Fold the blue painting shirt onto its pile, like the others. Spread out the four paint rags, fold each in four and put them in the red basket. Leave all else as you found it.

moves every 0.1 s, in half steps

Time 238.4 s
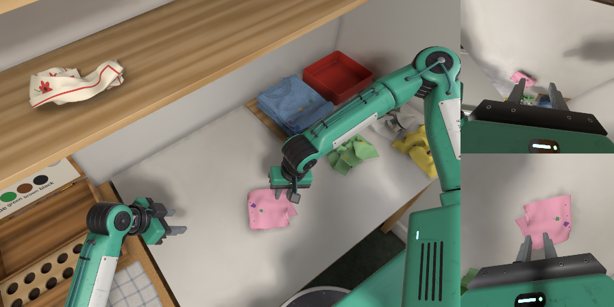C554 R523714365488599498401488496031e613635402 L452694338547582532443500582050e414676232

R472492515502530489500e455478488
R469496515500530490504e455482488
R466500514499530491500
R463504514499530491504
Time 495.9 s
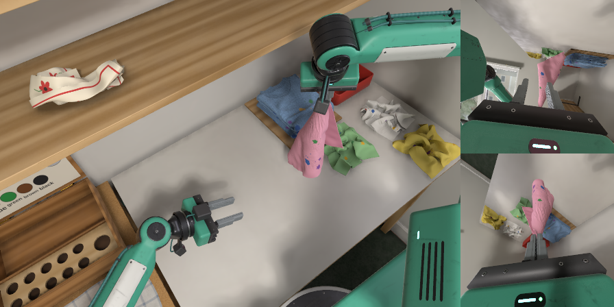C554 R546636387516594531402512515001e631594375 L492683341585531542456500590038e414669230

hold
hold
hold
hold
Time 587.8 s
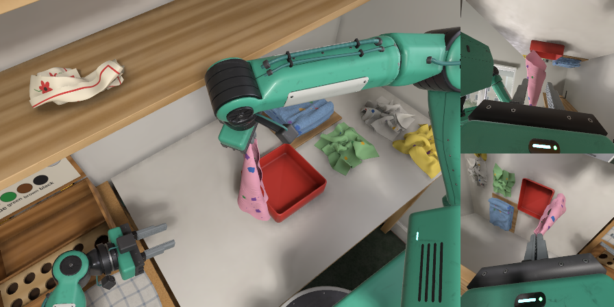C554 R501630356512594533461535415002e586590359 L451681324582533547451499587038e420666206

R504502499500476500500 L526504509500502497500
R504502499500476500500e509500506 L526506509
R503502500500476500500 L524506510502500499500
R504500499500476500500 L523504508
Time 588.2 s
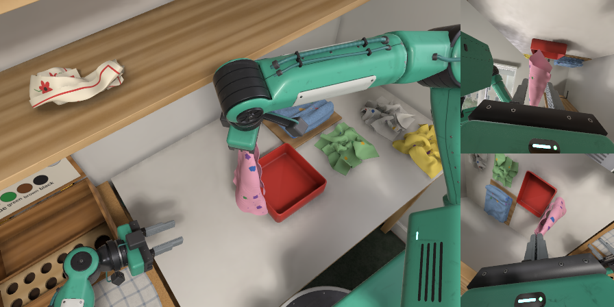C554 R501630356506594535477535409002e588590361 L456682327583531546451500587038e419666208

R503502500500476500500 L526504509500500497500
R503500500500476500500 L526504509500500497500
R504502499500476500500 L524506510503500498500e498492511
R503502498500476500500 L525504507
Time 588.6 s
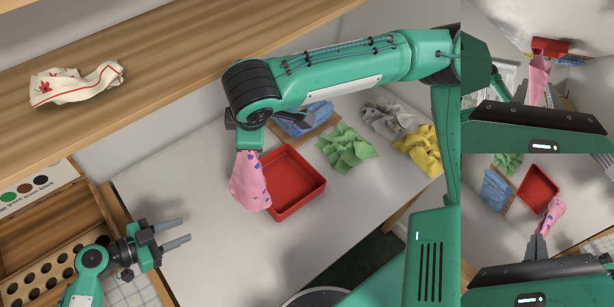C554 R501630356500594535494535407002e590591365 L461683329584529547451500587038e419665210

R504500499500476500500 L526504509502500499500
R503500500501476502500e511504512 L524506510500500497500
R503502500500476503500 L524504510
R503502498500476500500 L525504507500502497500
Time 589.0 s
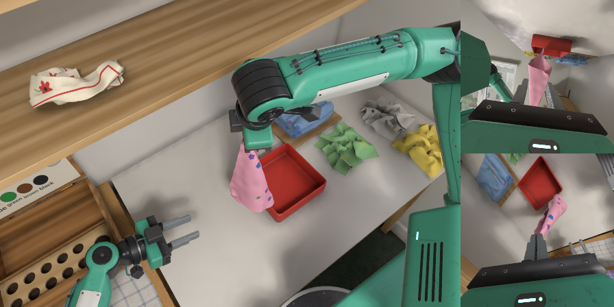C554 R501630356493594535510535407002e593593368 L466684331584528547452500587038e418665212

R503500498500476500500 L525504507e495508513
R502500499500476500500 L524506510502500499500e495512511
R504502499500476500500 L524506510503500498500
R504502499500476500500 L526504509
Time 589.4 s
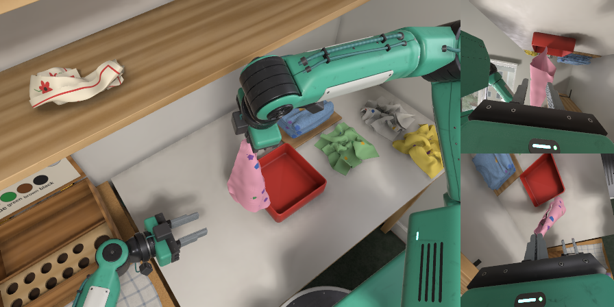C554 R501631356487594533527535410002e595595371 L470685333585526546452499588038e418667214

R504500499500476500500e508506511 L526504509500500497500
R503500498500476500500 L524504510
R503500498500476500500 L523504508502500499500e495510513
R503502498500476500500 L525504507502500499500
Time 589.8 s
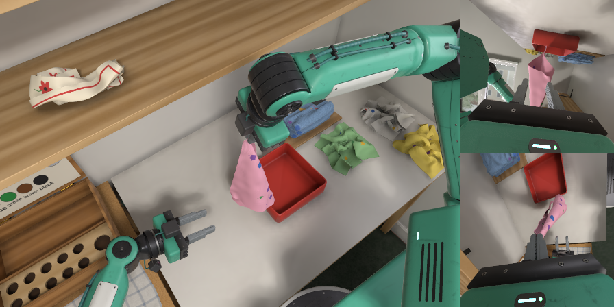C554 R501630356482594530543535417002e597597374 L475685335585524547452499588038e417667217

R503502498500474500500 L526506509500500497500
R504500499500476500500 L524504510500500497497
R504500499498478501500 L523506508502500499500
R503502498500480500500e507508510 L522504507502500499500
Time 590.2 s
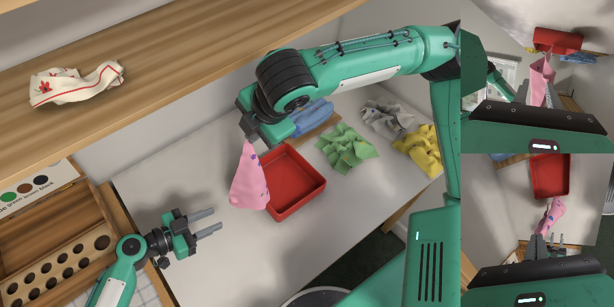C554 R501630356477594526555535424002e598600377 L479686336586522546452500588035e416669220

R503502498501484502500 L518504505
R503500498501488502500 L512502504502500499500
L507502503
R504502499500498500500
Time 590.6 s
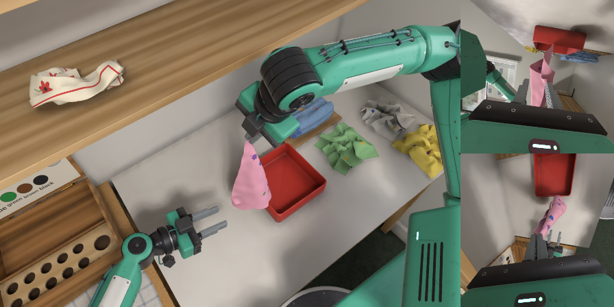C554 R501630356474594524563535431002e599600378 L482687338586521547452499588035e416669221

hold
R503500498
hold
hold
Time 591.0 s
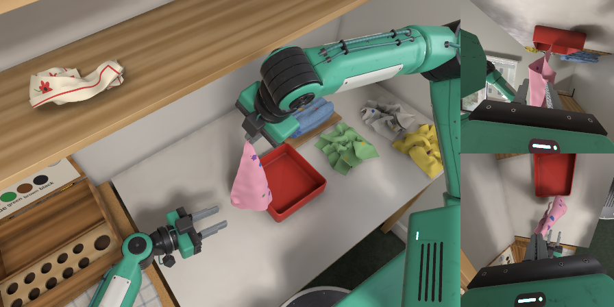C554 R501630356474594524563535431002e599600378 L482687338586521547452499588035e416669221

hold
hold
hold
hold
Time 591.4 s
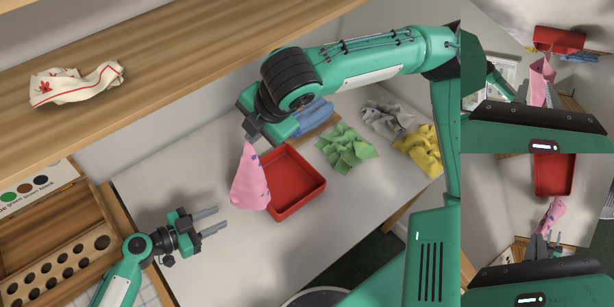C554 R501630356474594524563535431002e599600378 L482687338586521547452499588035e416669221

hold
hold
hold
hold
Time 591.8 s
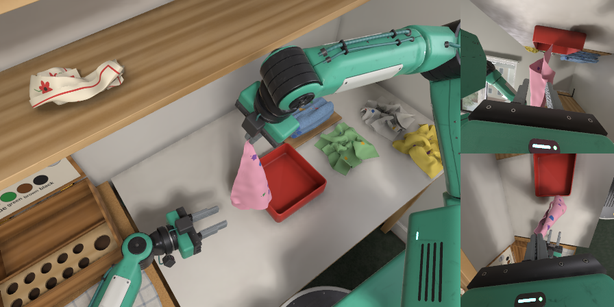C554 R501630356474594524563535431002e599600378 L482687338586521547452499588035e416669221

hold
hold
hold
hold
hold
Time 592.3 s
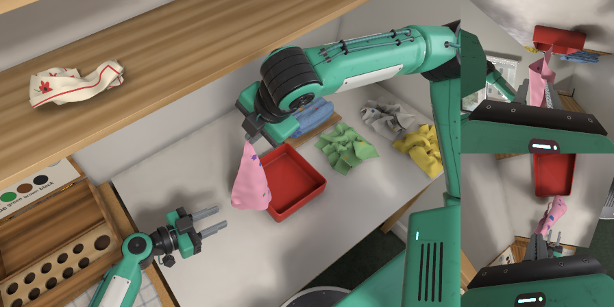C554 R501630356474594524563535431002e599600378 L482687338586521547452499588035e416669221

R503502500500496500500e498500501 L504502499e500510503
R503502500500492500500 Le501516504
R503502500500486500500 L507502500
R504500499500482500500 L508500501
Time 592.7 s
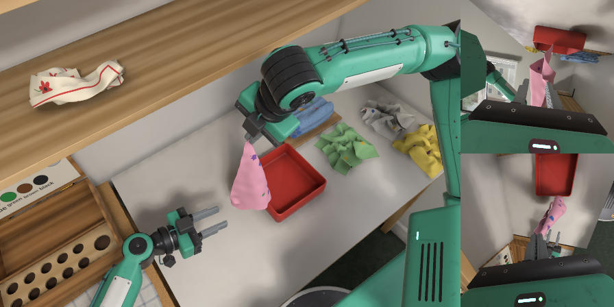C554 R501631356473594522567535435002e600601379 L483687338586521547452499588035e416671221

R504500499500480500500 L508500501
R503500500500478500500 L507502500e500508507
R502500499500478500500 L509502499e501516504
R502502499500478500500 L510502500e500516507
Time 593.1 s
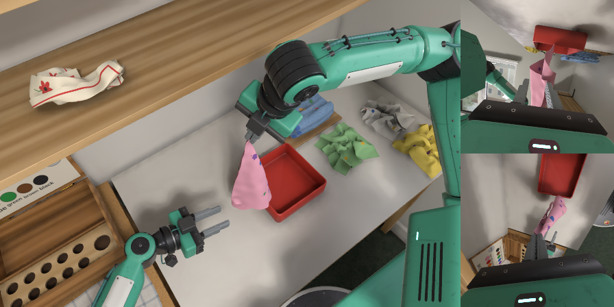C554 R501630356471594518576535444002e600604382 L484687338586521547452499588035e416673221

R503502498501478502500 L508502501
R504502499501478502500 L508502501
R504500499500478500500 L508500501e499506506
R504502499500478500500 L510500500e500512507
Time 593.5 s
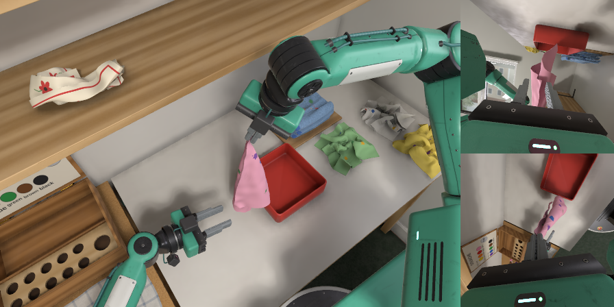C554 R501630356467594513584535459002e601607385 L485687338586521547452499588035e416674222

R503500500500478500500 L507502500e500510507
R504500499500478500500 L507502500e500506507
R504502499500478500500 L508502501e500512507
R503500498500478500500 L510500500e500510507
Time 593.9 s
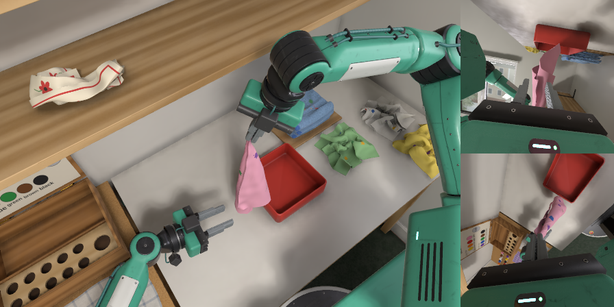C554 R501630356466594507590535473002e601610387 L486687339586521547452499588035e416677223

R503502498500480500500 L509502499e501512504
R503502498500482500500 L507502500
R504500499498486501500
R504500499498490501500 L506502501e500508507
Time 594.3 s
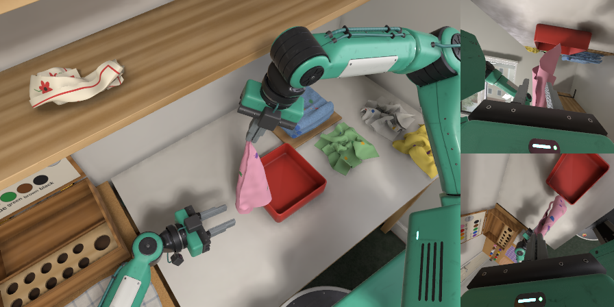C554 R501630356465594502593535485002e601613389 L487687339586521547452499588035e416678223

R503502500500494500500
hold
L502500499
hold
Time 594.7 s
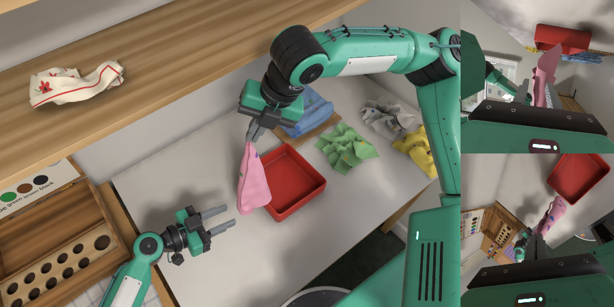C554 R501631356465594501593534488002e600613389 L487687339586521547452499588035e416679223

R504500499
hold
hold
R504500499
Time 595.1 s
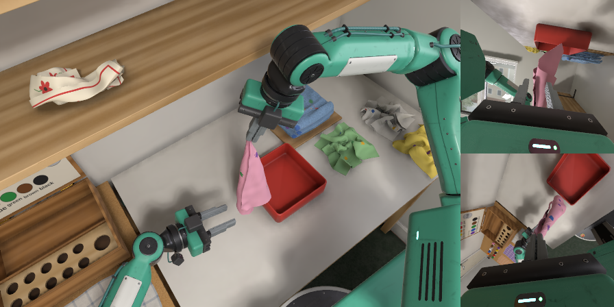C554 R501630356465594501593535488002e600613389 L487687339586521547452499588035e416679223

hold
hold
R503502498
hold
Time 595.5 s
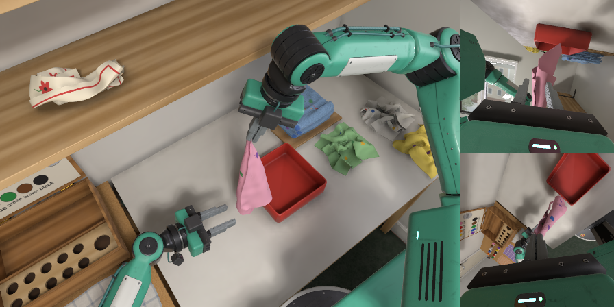C554 R501630356465594501593535488002e601613389 L487687339586521547452499588035e416679223

hold
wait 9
L504500499500500500497
L507500500
L512500504500500500490
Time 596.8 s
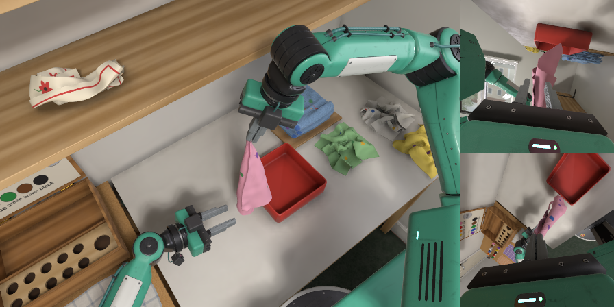C554 R501630356465594501593535488002e600613389 L488687339586521547452499588032e416679223

L519500506
L526500509
L529500509
L530502511500500500497
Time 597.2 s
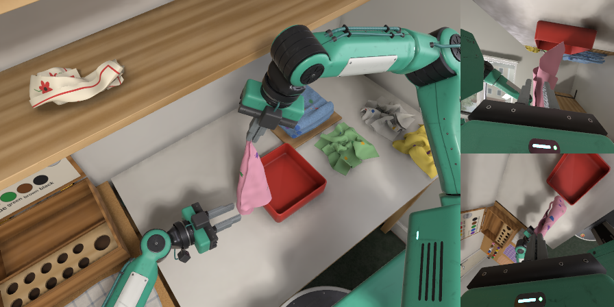C554 R501630356465594501593535488002e600613389 L492687341586521547452500588025e415680227

L528504512
L525504512
L520502508
L515502507
